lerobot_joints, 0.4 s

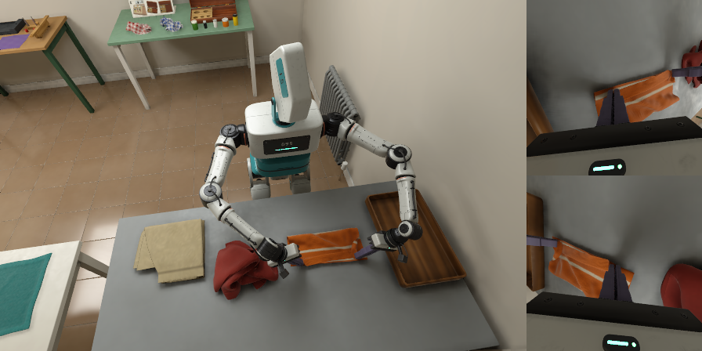R joints 88 21 -96 65 116 -63 32, 578 -12 29, 1 51 -86, 7 -86 -51, 2. L joints 95 42 -109 60 133 -71 5, 583 245 28, 1 -51 -86, -3 -86 51, 3. Torso joints 270. Base. Camera 886 -160 1143, -58 4 -82, 12 99 -4
{"right_j1.pos": 88.2, "right_j2.pos": 21.4, "right_j3.pos": -95.6, "right_j4.pos": 64.9, "right_j5.pos": 115.6, "right_j6.pos": -63.2, "right_j7.pos": 32.4, "right_grip.pos": 2, "left_j1.pos": 94.8, "left_j2.pos": 42.4, "left_j3.pos": -109.2, "left_j4.pos": 59.6, "left_j5.pos": 132.6, "left_j6.pos": -71.5, "left_j7.pos": 5.3, "left_grip.pos": 2, "t1.pos": 270.1, "forward.pos": 0.0, "left.pos": 0.0, "turn_left.pos": 0.0}

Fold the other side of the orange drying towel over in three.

{"right_j1.pos": 87.0, "right_j2.pos": 29.1, "right_j3.pos": -91.8, "right_j4.pos": 76.5, "right_j5.pos": 114.6, "right_j6.pos": -59.8, "right_j7.pos": 22.4, "right_grip.pos": 4, "left_j1.pos": 94.3, "left_j2.pos": 50.4, "left_j3.pos": -104.6, "left_j4.pos": 68.8, "left_j5.pos": 132.8, "left_j6.pos": -70.6, "left_j7.pos": -7.2, "left_grip.pos": 0, "t1.pos": 270.1, "forward.pos": -0.2, "left.pos": 0.0, "turn_left.pos": 0.0}
